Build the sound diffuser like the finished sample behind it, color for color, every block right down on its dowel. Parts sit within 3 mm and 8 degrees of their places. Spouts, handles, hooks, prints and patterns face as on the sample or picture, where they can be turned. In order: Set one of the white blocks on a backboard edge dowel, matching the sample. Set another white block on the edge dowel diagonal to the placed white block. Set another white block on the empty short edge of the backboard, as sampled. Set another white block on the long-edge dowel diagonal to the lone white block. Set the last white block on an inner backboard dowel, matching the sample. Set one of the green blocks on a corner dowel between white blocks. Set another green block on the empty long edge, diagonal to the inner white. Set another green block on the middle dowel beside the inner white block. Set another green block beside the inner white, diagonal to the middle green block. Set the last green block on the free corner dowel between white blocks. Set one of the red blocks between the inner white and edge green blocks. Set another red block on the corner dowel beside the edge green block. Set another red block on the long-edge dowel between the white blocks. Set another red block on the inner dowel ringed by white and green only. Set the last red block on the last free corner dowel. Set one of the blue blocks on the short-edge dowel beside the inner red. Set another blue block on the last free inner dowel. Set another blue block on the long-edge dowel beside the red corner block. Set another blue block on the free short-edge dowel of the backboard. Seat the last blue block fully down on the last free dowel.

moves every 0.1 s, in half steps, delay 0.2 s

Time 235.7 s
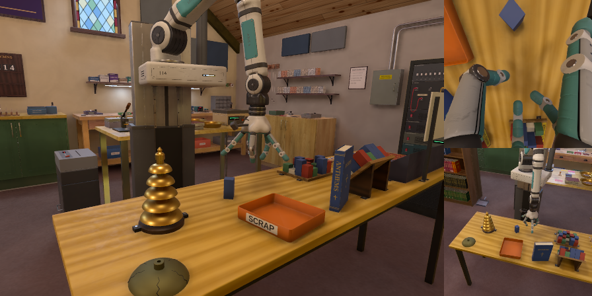C511 R531551482500600500533500594046t500465645i609464632m517524645r483524646l389464631e509390497

R435512453500486500500t500504499i502499498m498497499r502497499l499500499
R443514459498486501500t500502500i504499496m501500500r499501500l497499497
R451518468498490501500m501501500
R463520473500492500500i504499497l497499497
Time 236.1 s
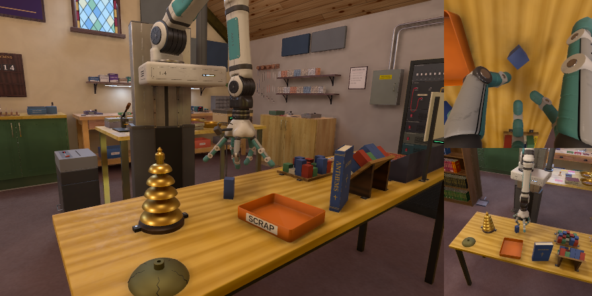C511 R517554470500600500523500597044t500469646i610464632m517524646r483524646l389464631e502391486

R476518483500494500500
R487516491500496500500i502499498
R495508498
hold
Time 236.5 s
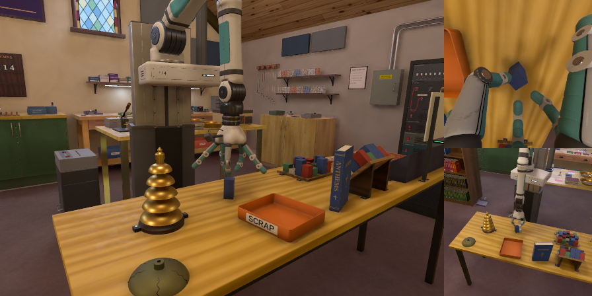C511 R510558465500600500517500599047t500469647i613463629m519526646r481525646l388464630e498395479

hold
hold
R498512501
R498524501
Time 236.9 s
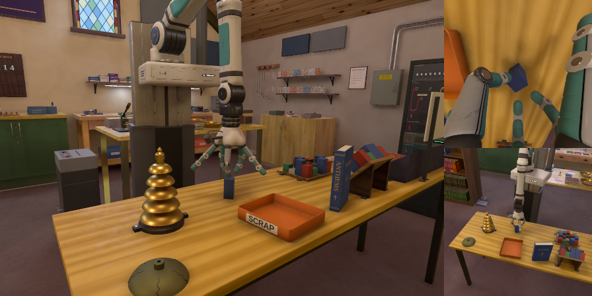C511 R510559465500600500517500599047t500469647i613463628m519526647r481526646l388464630e498396478

R498524501
R497518499t500502500m499499500r501499500l499499499
R496512502t500505500m497496500r503496500
R496506502
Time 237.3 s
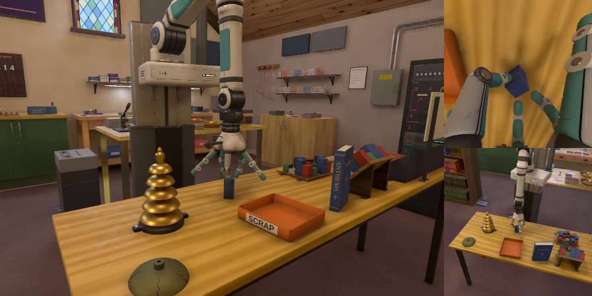C511 R510564465500600500517500599047t500469647i613463629m519526647r481526646l388464630e500400476

Rt500505500m497496500r503496500l499500499
Rt500505500m497496500r503496500
Rt500505500m497496500r503496500
Rt500500499m497496500r501498500
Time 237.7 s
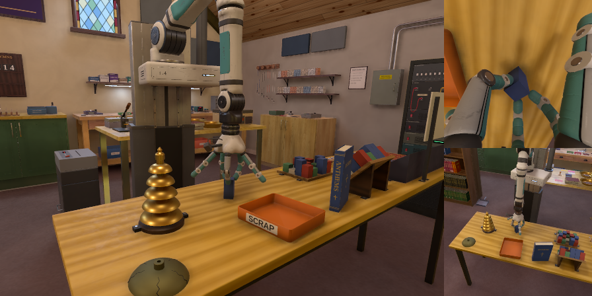C511 R510565465500600500517500599037t500474647i613463629m516522647r484522647l388463630e500402476

Rt500506497i499501501m497496498r503496498
Rt500517491i497501503m493489493r508489493l501500501
Rt500526485i494502505m488483488r513482488l504501503
Rt500527483i494502505m488480486r512480487l507502506
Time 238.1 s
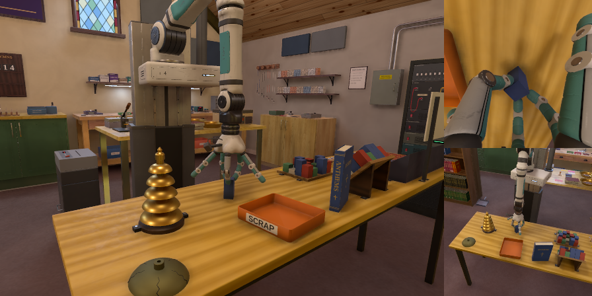C511 R510565465500600500517500599033t500475647i613463629m513520647r486520647l389464631e500402476

R503488501500498500500i494502505l507502505
R509470505500496500500i494502505m491480488r508480488l506502505
R526456512500492500500i494502505m492480488l506502505
R551454522500486500500i494502504l506502504
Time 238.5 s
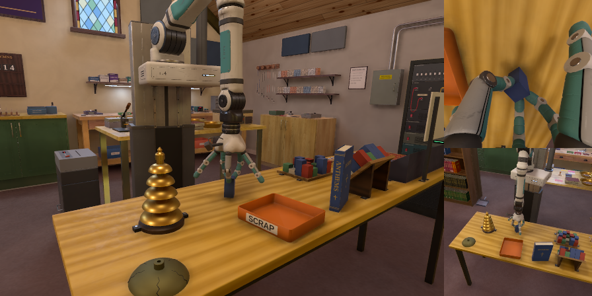C511 R511564465500600500516500599028t500477646i606465635m511519645r489519645l396466637e500401476

R575458531500482500500i494502504m493479489r507480489l503501502
R591462536500480500500r507479489l502501501
R597466540500480500500i494502503r506479489l503501502
R597470540499480498500
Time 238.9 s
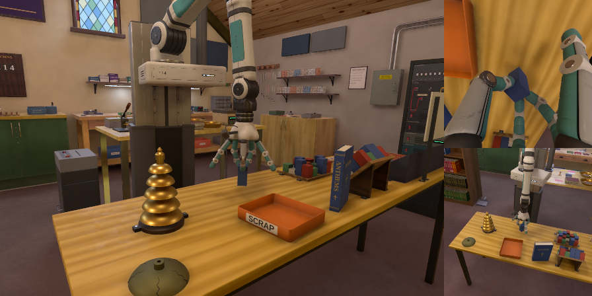C511 R524554470500600500505500600028t500477646i599468640m511519645r489519645l402468641e503394485

R596472543501480497500t500526484i495502503m494479488l503501502
R597474545502478499500i495502502r506479488
R594476548502478499500
R592478553502480499500
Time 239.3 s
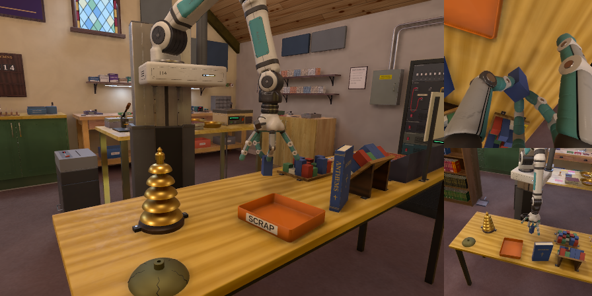C511 R546548480500600500489500599028t500477646i593470643m511519645r489519645l404469643e510391497

R590478559500480500500i499500501m495478488r505478488
R588478564499478498500
R584480569501478497500
R579482573502480499500m496478489r504478489
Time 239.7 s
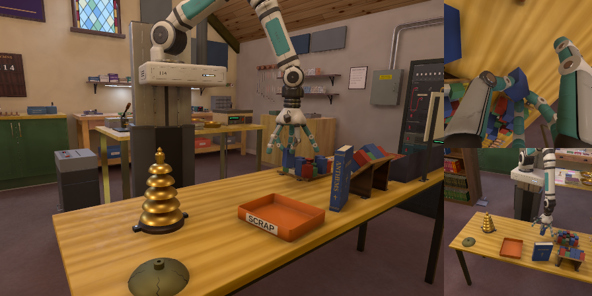C511 R567544492499600500473500596028t500477646i590471645m511519645r489519645l405469643e517393508

R577484576502480499500
R576486579499478498500
R571490579499478498500
R570492577502480499500m497478489r503478489
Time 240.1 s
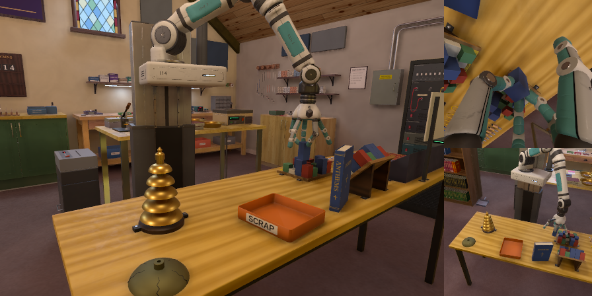C511 R585540508499600500458500591028t500477646i589471645m511519645r489518645l405469643e522397518

R564498569502482499500
R554506558502486499500
R539512544500488500500m498478489r502478489
R522516527499492498500
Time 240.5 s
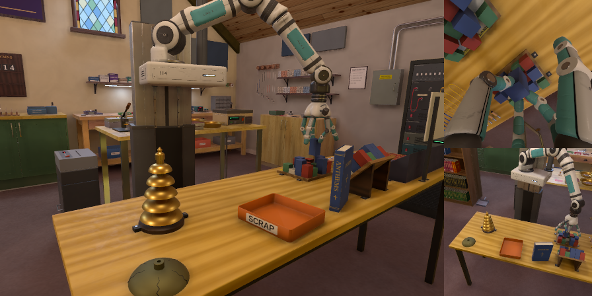C511 R601540524499600500445500583028t500477646i589471645m511518645r489518645l405469643e528404528

R509512514501496497500
R500504504
Rt500527483m499478489r501478490
R497498499
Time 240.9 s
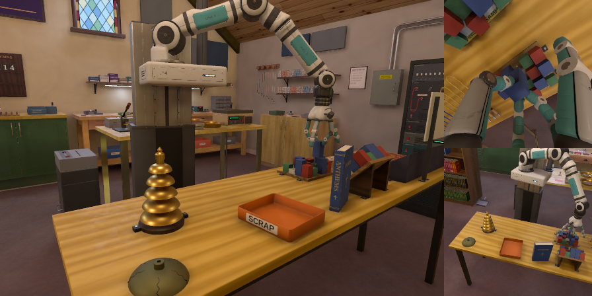C511 R606543529500600500440500580028t500477646i589471645m511518645r488518645l405469643e530411531

hold
R498500501
R499506498m500478490r500478490
R499510498499498498500
R497512499
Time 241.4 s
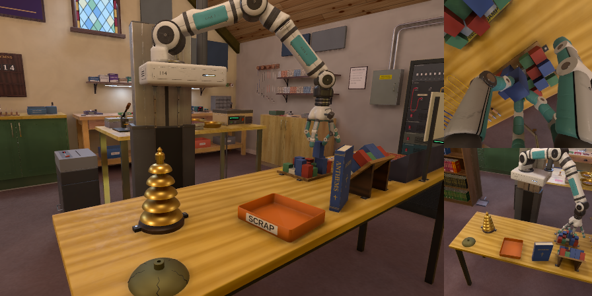C511 R606544529500600500440500580028t500477646i589471645m512518645r488518645l405469643e531411531

R496512502
R500516504m501478490r499478490
R502526504
R499538503
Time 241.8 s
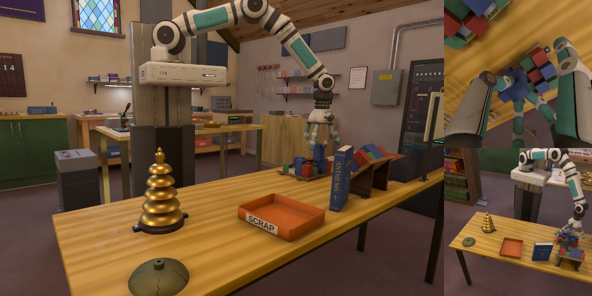C511 R606547528500600500440500580028t500477646i589471645m512518645r488518645l405469643e531413531

R498538501
R496530500m502478490r498478490
R496518500
R496512500
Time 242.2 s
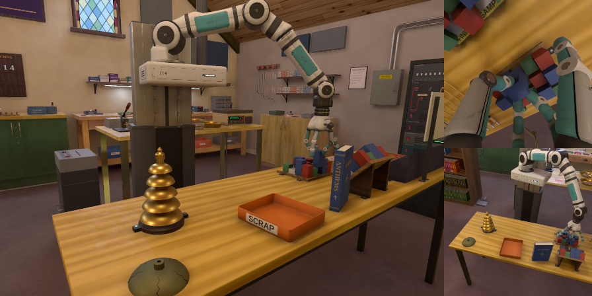C511 R606554529500600500440500580028t500477646i589471645m512518645r488518645l405469643e533420531

R497510499
R496510502
R497512504m503478491r497478491
R497512504
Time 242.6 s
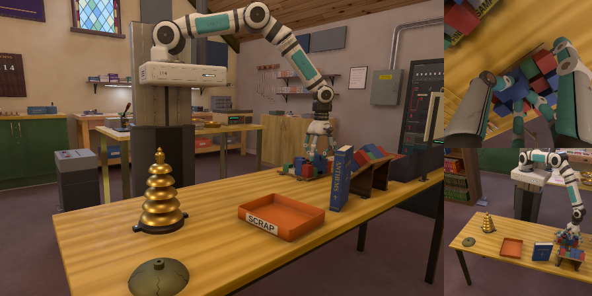C511 R606558529500600500440500580029t500477646i589471645m512518645r488518645l405469643e534423531

R496516502
R496520500
R496528500m504478491r495478491
R493536499
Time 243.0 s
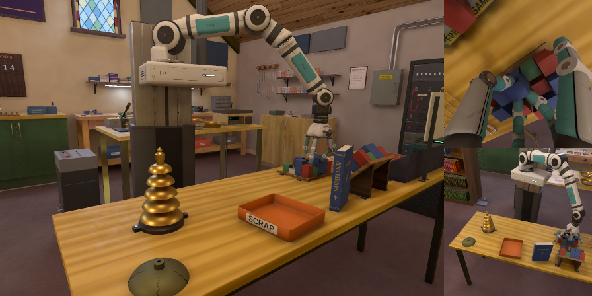C511 R606561529501600500440501580028t500477646i589471645m512518645r488518645l405469643e534425531

R493536499m488483488r511483488
hold
hold
hold
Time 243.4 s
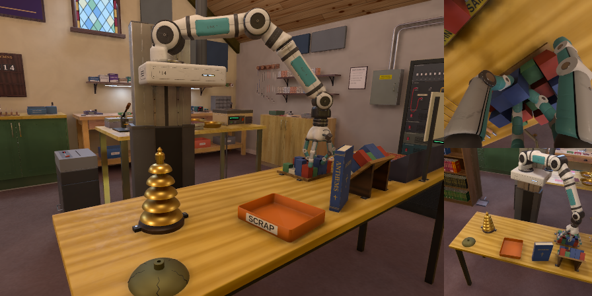C511 R606564529501600500440501580030t500475646i589471645m514516644r487517645l405469643e535428531

hold
R494514501t500514493m493491495r504491495
R496508500t500499500m500499500r499500500
R496504502m501500500
R496500500m501501500r499501500
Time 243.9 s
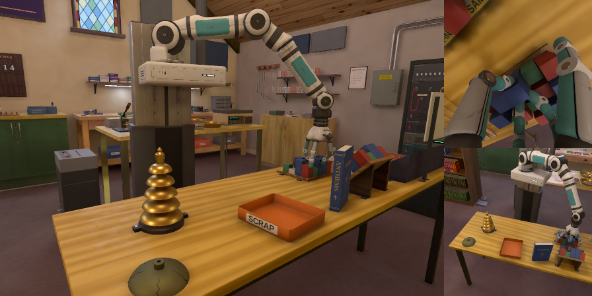C511 R606564529500600500439500580028t500476646i589471645m514517644r491518644l405469643e535428531

R496498500t500500499m501501500r499501500
R497496499m502502500r498501500
R498494501t500499499m503502501r498502500
R498492501m503502501r498501500
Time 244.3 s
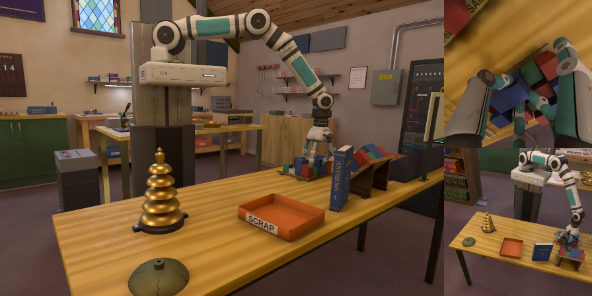C511 R606564529500600500440500580032t500473647i589471645m513518643r490520644l405469643e535428531

R496488502r499501500
R496484500m499500500
R498476501m499499500
R498470501t500498501i523492484m501504503r495501503l482494486
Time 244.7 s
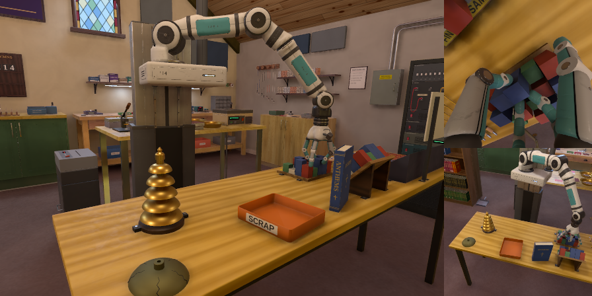C511 R606563529501600500440500580036t500472646i589471645m516520644r488521644l405469643e535427531

R498474501501500502500m500501503r497498503
R498480501m497498502r500495502
R497490499i508498493m495493500r505492500
R497496499m493491500r507491500l498500498
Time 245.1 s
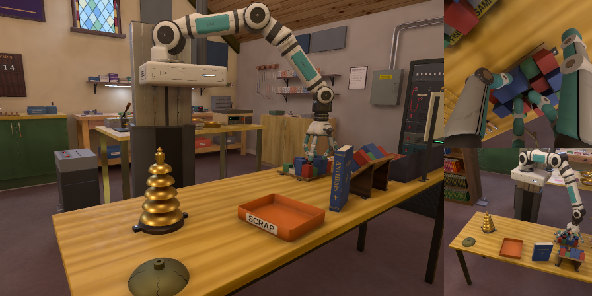C511 R606558529500600500440500580040t500470646i605466636m516522646r485522646l393465634e534423531

Rm493490500r507491500
Rt500505498m498498498r502498498
R497498499t500515495i496501504m495493494r505493494l504501503
Rt500503500i500499500m498497500r501498500l500499500
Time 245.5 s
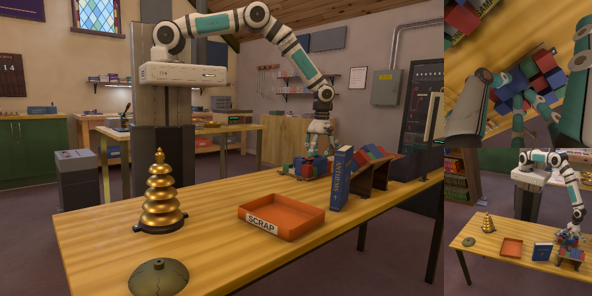C511 R606557529500600500440500580026t500470647i613464629m510514647r491513647l387464629e534422531

Rt500502502i501500500m499499502l499500499
R500498500t500501503m500500503
Rt500507501m499499500
R497498499t500510500
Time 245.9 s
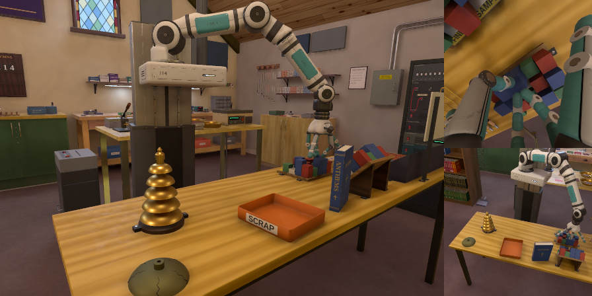C511 R606557529500600500440500580016t500477646i612463630m508510646r493509646l387463629e534422531

R497502499t500506500r501500500
R497506499t500506500
R496512502t500506496i499500501m495494496r504495496l497499497
R496516502t500514491i494502505m491488492r509489492l500499500
